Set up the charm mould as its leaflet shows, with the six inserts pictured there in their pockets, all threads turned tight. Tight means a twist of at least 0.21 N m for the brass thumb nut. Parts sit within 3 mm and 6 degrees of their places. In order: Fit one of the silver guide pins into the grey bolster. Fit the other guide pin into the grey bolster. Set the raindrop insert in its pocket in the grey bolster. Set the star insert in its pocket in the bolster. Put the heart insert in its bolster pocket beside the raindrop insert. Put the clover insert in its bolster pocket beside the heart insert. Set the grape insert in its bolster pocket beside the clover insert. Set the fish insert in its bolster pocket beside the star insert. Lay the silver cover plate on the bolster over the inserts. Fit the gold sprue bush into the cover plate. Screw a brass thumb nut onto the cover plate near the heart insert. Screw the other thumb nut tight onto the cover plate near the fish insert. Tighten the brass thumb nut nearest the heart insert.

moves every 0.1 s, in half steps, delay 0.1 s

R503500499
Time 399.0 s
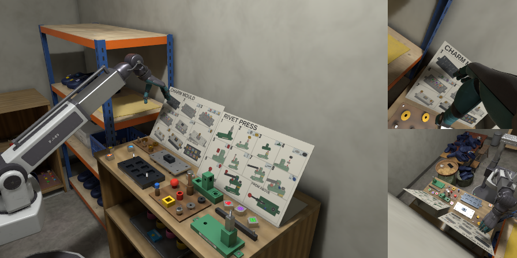C524 R454613599500600500583500555093t515490622i521603619m504605623r487605619l472601598e418576566

R503498499
R503492499e500492500
R503482499e500482500
R503474499e503474499
R503466499e500466500
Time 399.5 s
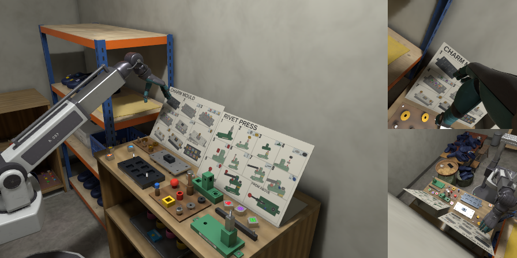C524 R454611599500600500583500555093t515490622i521603619m504605623r487605619l472601598e418574566

R503460499e500460500
R500452500e500454500
R500456500e500456500
R503460499e500460500
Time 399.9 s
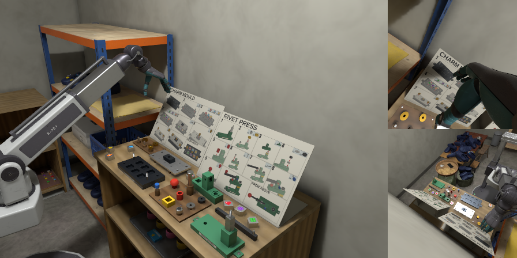C524 R454602599500600500583500555093t515490622i521603619m504605623r487605619l472601598e418565566

R503460499e500460500
R503464499e500464500
R503466499e500466500
R503466499e500466500
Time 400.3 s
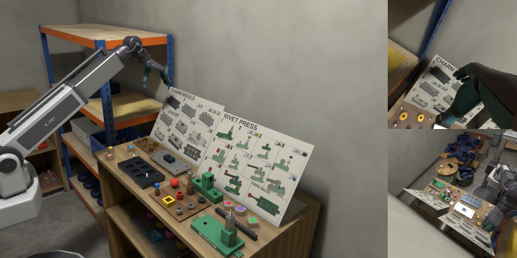C524 R454593599500600500583500555093t515490622i521603619m504605623r487605619l472601598e418556566

R503468499e500468500
R503468499e500468500
R503468499e500468500
R503466499e500466500
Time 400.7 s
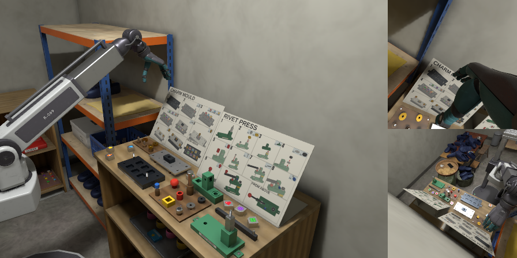C524 R454584599500600500583500555093t515490622i521603619m504605623r487605619l472601598e418547566

R503468499e500466500
R503462499e500462500
R502458501e499458502
R502456501e501458503
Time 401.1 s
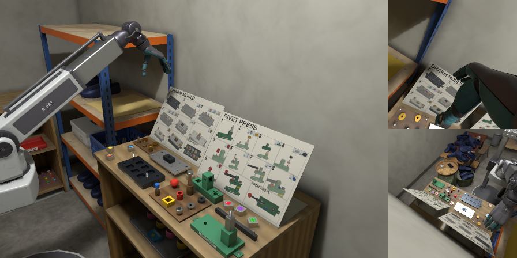C524 R454578599500600500583500555093t515490622i521603619m504605623r487605619l472601598e418541566

R503460499e500460500
R503464499e498462499
R503462499e500462500
R503460499e500460500
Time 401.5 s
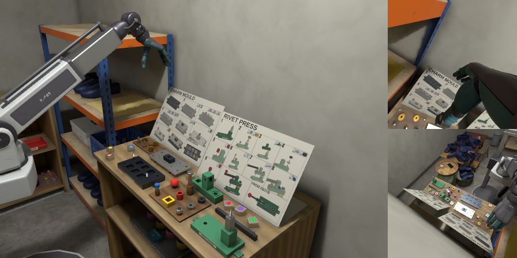C524 R454568600500600500583500555093t515490622i521603619m504605623r487605619l472601598e418530566

R503460499e500460500
R503458499e500458500
R503458499e500458500
R503460499e500460500
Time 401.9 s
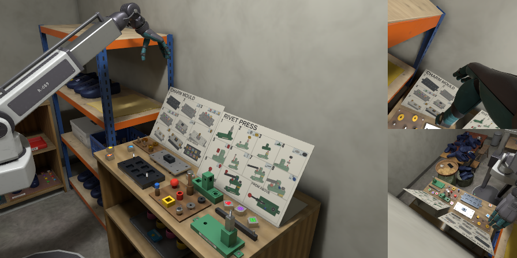C524 R454559600500600500583500555093t515490622i521603619m504605623r487605619l472601598e418523566

R503462499e500462500
R503462499e500460500
R503462499e500462500
R503466499e500466500
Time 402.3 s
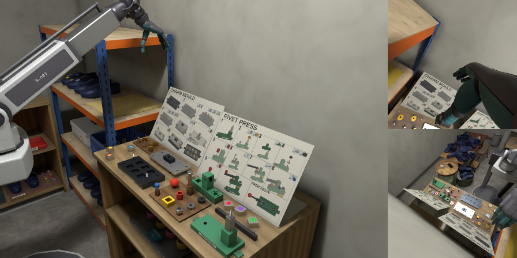C524 R454550600500600500583500555093t515490622i521603619m504605623r487605619l472601598e418512566

R503474499e501472498
R503484499
R503492499
hold
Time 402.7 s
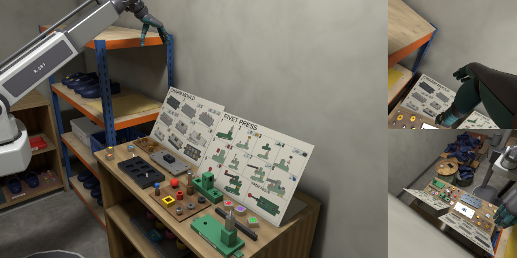C524 R454545599500600500583500555093t515490622i521603619m504605623r487605619l472601598e418508566

hold
hold
R503500499
B495496500
B485489500
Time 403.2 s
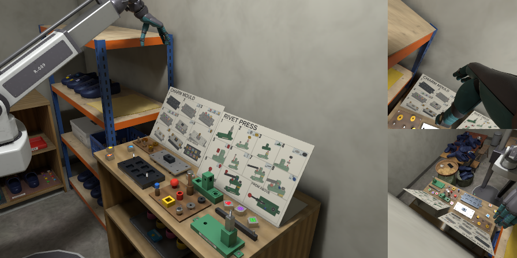C524 R454545599500600500583500555093t515490622i521603619m504605623r487605619l472601598e418508566

B474481500
B465474500
B459470500
B457469500
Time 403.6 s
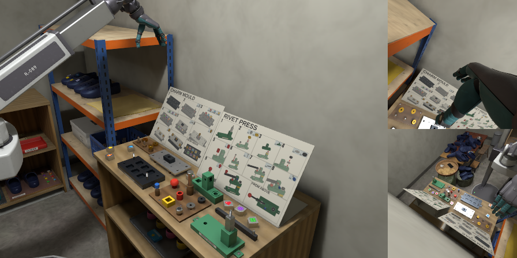C524 R449545584500600500583500555093t515490622i521603619m504605623r487605619l472601598e411508548

B459470500
B464474500
B473480500
B484488500
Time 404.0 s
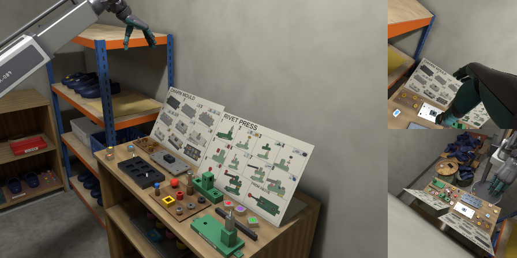C524 R442544566500600501583500555093t515490622i521603619m504605623r487605619l472601598e405508533

hold
hold
hold
hold
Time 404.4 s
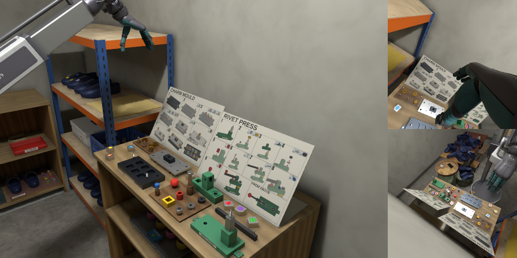C524 R441545562500600500583500555093t515490622i521603619m504605623r487605619l472601598e404508529

hold
hold
hold
hold
Rr500499500
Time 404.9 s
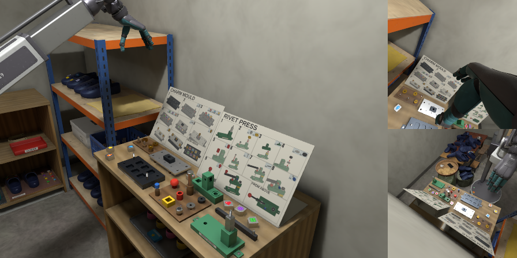C524 R440545562500600500583500555093t515490622i521603619m504605623r487605619l472601598e404508528

Ri501500500m501500500r500485503l500495503
Ri502500500r500456498l502473507
Ri502500500m502500500r503436474l506447497
Rr504446459l509442475
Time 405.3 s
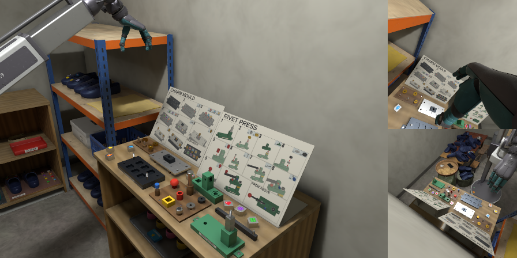C524 R440545562500600500583500555093t515490622i523603619m505605623r487573621l473583605e404508528

Rr503473467l508461467
Rr501492481l504485477
Rr500499494l502496489
R502500501t500502500i500499500m500499500r501499495l502499495
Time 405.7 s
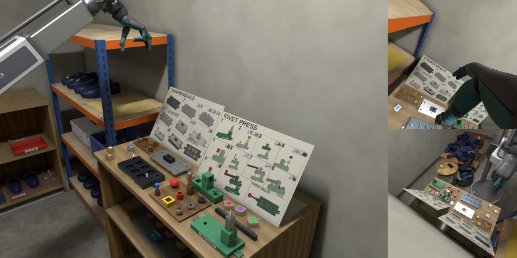C524 R440545562500600500584500555093t515490622i523603619m506605623r491532582l480534574e404508528

R500500523t500505500i500496501m500495500
R500502551t500508500i500493502m500492500r500499498
R497514575500498500500t500510500i500491503m500490500
R496530585500496500500t500510500i500491503m500489500
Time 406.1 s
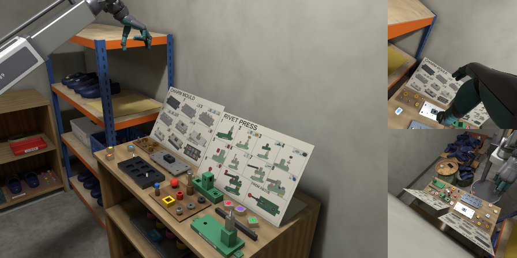C524 R440545570500600500583500555086t515497622i523598621m506599623r491531579l482533570e404508534

R496556573t500511500i500491502m500489500
R498580550500498500500t500511500i500491501m500489500
R498596525502496501500t500509500i500491500m500489500
R500602506t500507500i500490500m500489500
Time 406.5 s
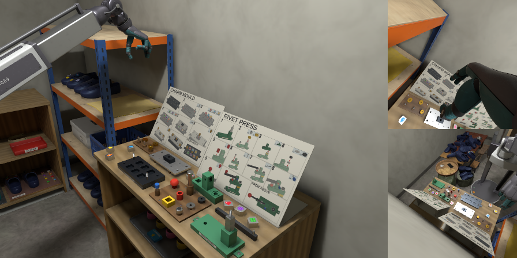C524 R439559584500600499582501557060t515510622i523586623m506585623r491531579l482533570e404518547

R503602499503498499500t500505500i500490500m500489500
R503602497501496498500t500505500i500489500m500489500
R501602496t500506500i500489500m500489500
R501602498500498500500t500507500i500494500m500495500
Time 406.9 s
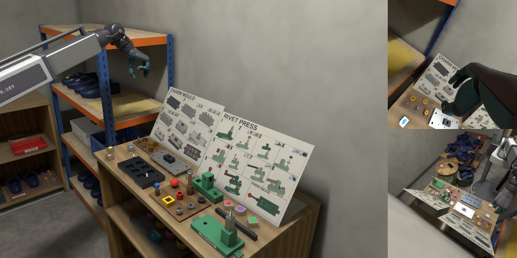C524 R439585584500600500581500559036t515518622i523571623m506569623r491531579l482533570e403543546

R503604499500498500500t500507500i500494500m500496500
R503604499500498500500t500508500
R501602496500496500500t500505500
R501600496t500505500
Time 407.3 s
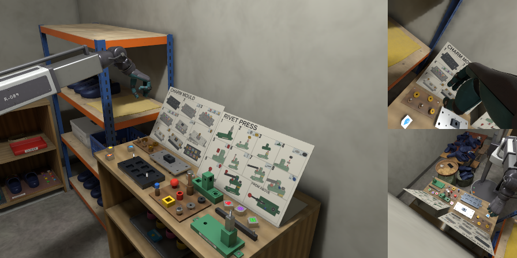C524 R439606585500600500580500561024t515526622i523565623m506565623r491531579l482533570e403558546

R503602499500498500500t500505498i500497499m500498499r500500499
R503602499500498500500t500502500i501500500m501500500
R501602498502496501500i500501500m500501500
R501600498
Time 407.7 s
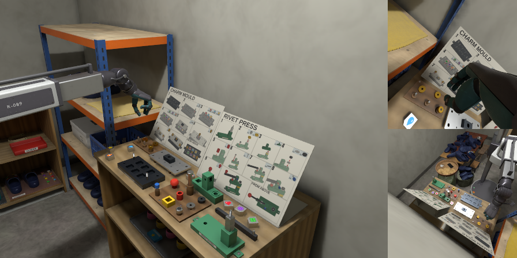C524 R439629585500600500578500562019t516530622i524564623m506564623r491531578l482533570e403577545

R503600499500498500500
R503598499
R501580498500498500500
R501560498
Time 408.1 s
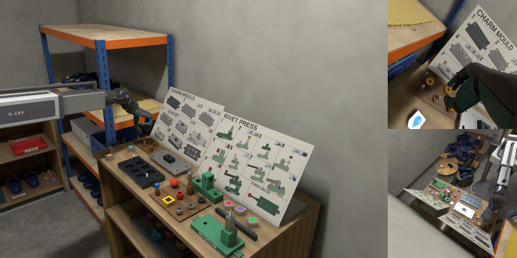C524 R439651585500600500577500564020t515530622i523565623m506565623r491531578l482533570e403596545

R501534496
hold
hold
hold
hold
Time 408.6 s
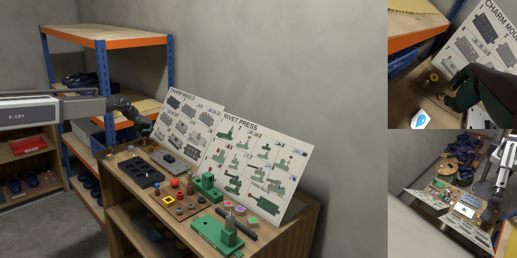C524 R439657584500600500577500564020t515530622i523565623m506565623r491531578l482533570e403603545

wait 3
R503500499
hold
hold
R501516496
R499530496
R501532496
R501526496
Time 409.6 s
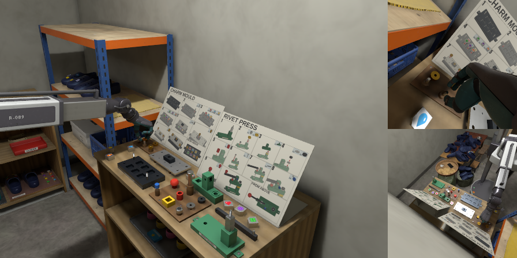C524 R439661584500600500577500564020t515530622i523565623m506565623r491531578l482533570e403607544

R501516496
R501504498
hold
hold
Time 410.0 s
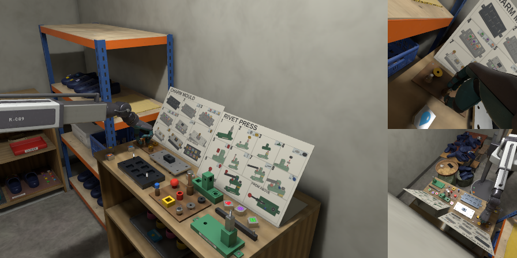C524 R438664583500600500577500564020t515530622i523565623m506565623r491531578l482533570e403609544

Rt500503500i500499500m500498500
Rt500506500i500496500m500495500
Ri500496500
Rt499505500i500496500m500495500
Rt499505500i500496499m500495500
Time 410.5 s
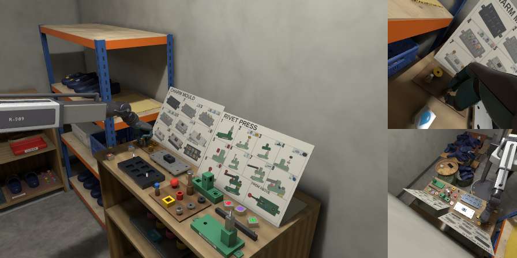C524 R438664583500600500577500564011t515535622i523561623m506561623r491531578l482533570e403609544

Ri500496499
Rt501503498i500499500m500499499
Rt501507496i500497499m500497498r500499497l501499498
R503496499t501509496i499496499m500496498r500499496l501499496
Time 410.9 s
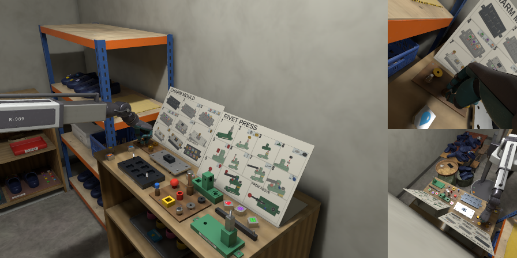C524 R438664583500600500577500564004t515538622i524559622m506557623r491531578l482533570e403609544

R503480499t501506498m500497499r500499496l502499496
R504460495t500504499r500499496l502500496
R509446474r500499496l502500496
R519442450r500499496l501499496
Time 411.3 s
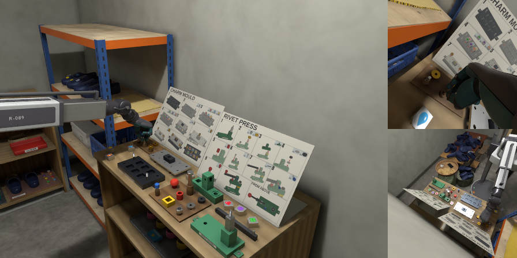C524 R439659583500600500577500564002t515540621i523558622m506556622r491530574l483531565e403605544

R528458423r500499496l501499496
R537480405t501506498i500496499r500499496l500499496
R539494399t501507498i499495499m500497499r500499496
R539500399t500506498i499496499m500498499r500499496l500500498
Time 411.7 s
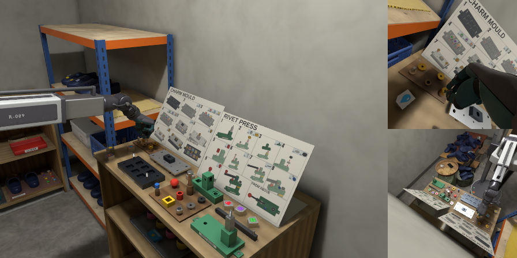C524 R444650568500600500577500564002t515540621i523558622m506555622r492529570l484530560e407597529

R539502399i499495499m500497499r500500496
R539500399t501508497l500501499
R537500398m500497498r500500497
R537500398t501509497i499494498m500495498r500500497
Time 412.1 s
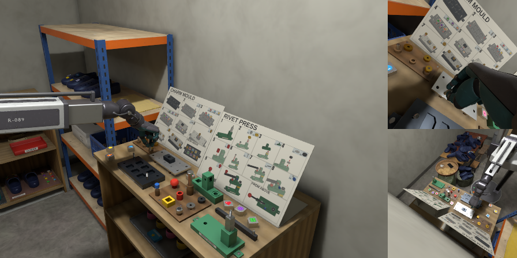C524 R452650545500600500577499564001t515540621i523557622m506555622r492528566l483530557e413597510

R539500399
R538502401
R537512405
R532522414
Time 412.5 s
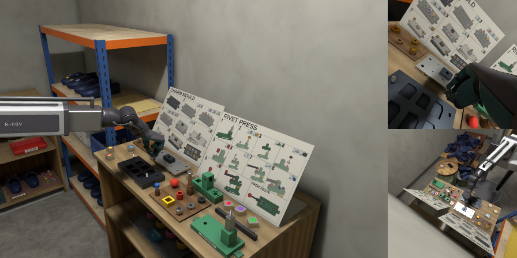C524 R460650523500600500577499564001t515540621i524557622m506555622r492528565l483531556e418597491

R521534446
R510540478
R504526495t501507498i499495499m499497499r500501498
Rt501506498
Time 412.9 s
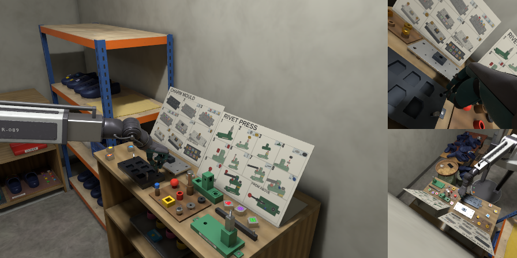C524 R465658510500600500577500564001t515540621i524557622m506555622r492528565l483531556e422604481

Rt500505498i499495499l501500501
Rt500504498i499496499m500499499r500500499
Rt500503499i499498500m501500500r500501500l501500503
Rt501502499m501501500r499501502l501500505
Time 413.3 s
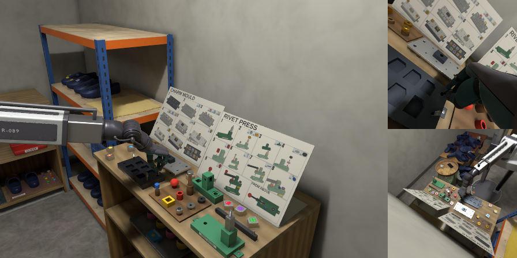C524 R465658510500600500577500564001t515540622i524557622m506554622r492529564l483531556e422604481

Rt501503499r499501503l500500505
Rr499500503l500500505
R500502500t500505498i500496499m500499499r500500501l500500503
R499504502497500501500t500506498m500498499r500500498l501500500
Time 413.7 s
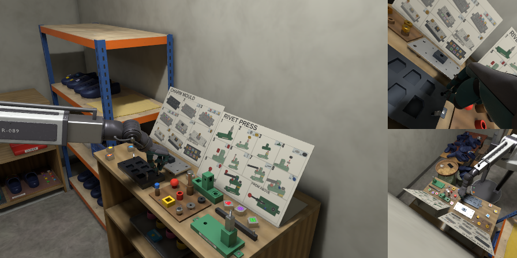C524 R465658510500600500577500564002t515539622i523558622m506555622r492530569l483531561e422604481

R499506504i499496499r500500496l501500499
R499506504496500501500l501500498
R497506501t501505499r500500497
R500508500m500499500l501500500
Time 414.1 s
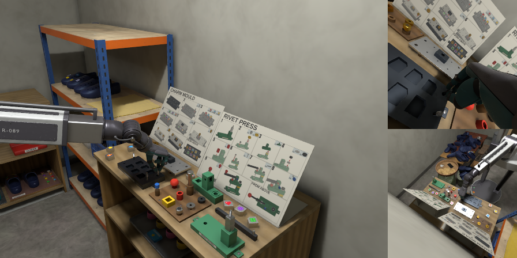C524 R464659510500600498577502564001t515540621i524557622m506554622r492530567l483531560e422604482

R500512500l501500501
R500516500t500504498i499497499r499500500l501500502
R502518501t500503499i500498499r500500501l500500503
R502514501r500500501l500500503
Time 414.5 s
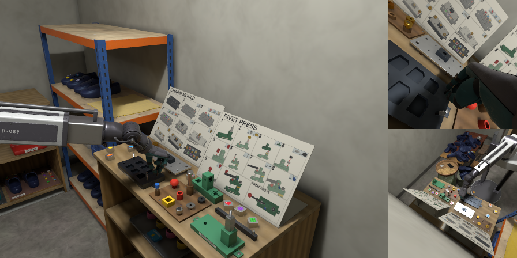C524 R464662510500600497577502564001t515540622i524557622m506554622r492529567l483531559e422606483

Rt501505499i499496499r500500501
Rt501508497i499495499m500499499r500500499l501500501
Rt501509496m500498499r500500496l501500498
Rt501507497r500500497
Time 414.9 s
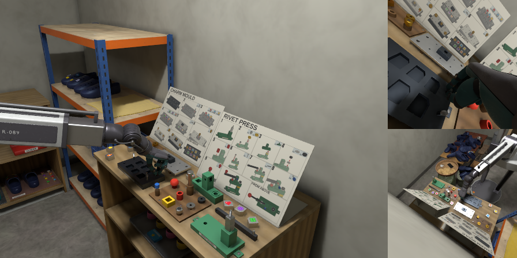C524 R464663510500600497577502564001t515540622i524557622m506554622r492529569l483531561e422607483

Rt500502500i499499500m500499500r499500500l500501500
Rt500499500i500501500m500501500r500500502l500500502
Rt500499500i500502500
Rt500499500i500502500m500502500
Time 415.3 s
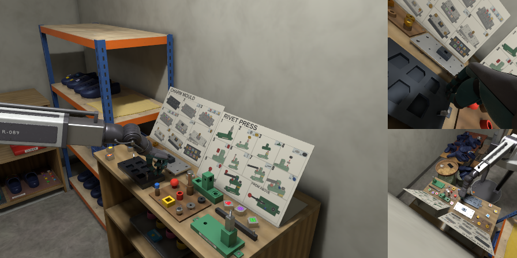C524 R464663510500600497577502564002t514539622i524557622m506554621r492529568l482531560e422607483

Rt500499500i500503500
Rt500497500i500505500m500504501
Rt501492500i500507500m500510501r500500503l500500502
Ri500507501m500511501r499500503l500501504
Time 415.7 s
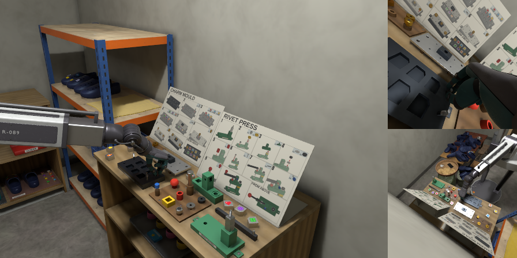C524 R464663510500600497577502564006t514537622i524561622m506556622r492529569l482530561e422607483

Rm500506501r499502505l500501505
Ri500502501r499501503l500501503
Ri500499500m500499500r500501503l500501502
Ri500498500r500501503l500501502
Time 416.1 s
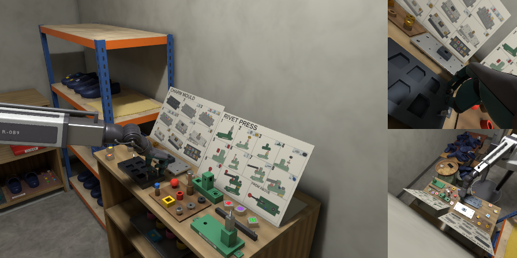C524 R464663511500600497577502564021t515530622i524568623m506566623r491531574l482531566e422607483

Ri500498500l500501502
Ri500498500r500500502l500501504
R503498499
R503492499l500500502
R500476500
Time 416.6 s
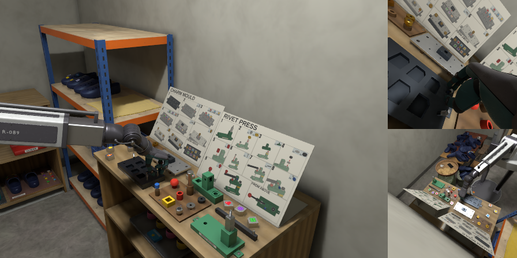C524 R464663510500600497577502564020t515530622i524565623m506565623r492531578l482533570e422607483

R497460508499498502500l500500501
R486456535499490502500
R475464566500480500500
R469478584500474500500
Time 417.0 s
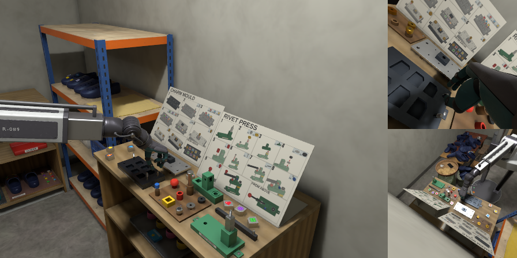C524 R463656514499600497575502567020t515530622i524565623m506565623r492531578l482532570e421601485

R465492590502472501500
R464498593502472501500
R464500593501472503500
R464502593503470503500
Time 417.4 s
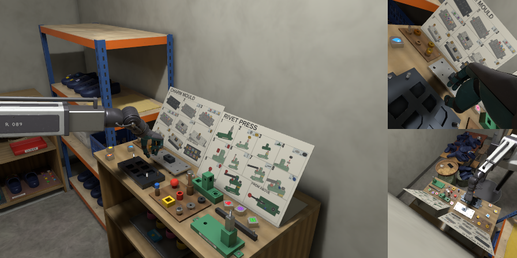C524 R455652533501600497559502580020t515530622i524565623m506565623r492531578l482532570e419598498

R464502591504470501500
R462500593502472501500
R462500593502472501500
R464500593504472501500
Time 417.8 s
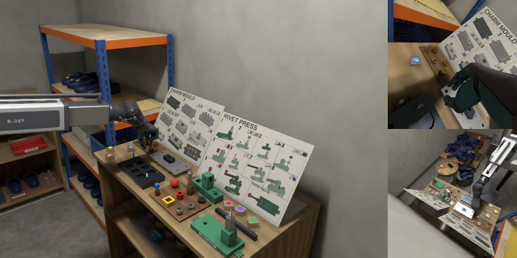C524 R445653557500600497538502593020t515530622i524565623m506565623r492531578l482532570e417599518

R464500593504472501500
R464500591502470501500
R464500591502470501500
R465504590503472503500
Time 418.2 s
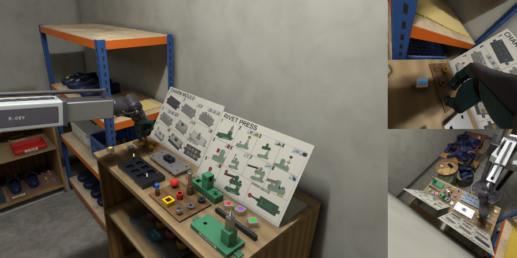C524 R438653575501600498519502598020t515530622i524565623m506565623r492531578l482532570e417599531

R469506584503476503500
R476514564502484501500
R484520541502492501500
R494516517502496501500
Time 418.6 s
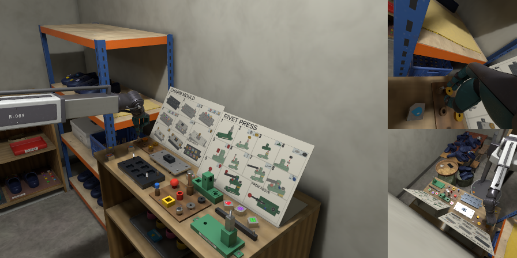C524 R430655594500600499501501600020t515530622i524565623m506565623r492531578l482532570e416602549

R501504504
hold
R501500498
hold
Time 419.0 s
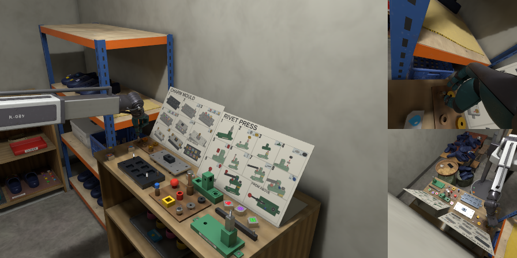C524 R430656595500600500499500600020t515530622i524565623m506565623r492531578l482532570e416603549

hold
hold
R501516498
R499532497
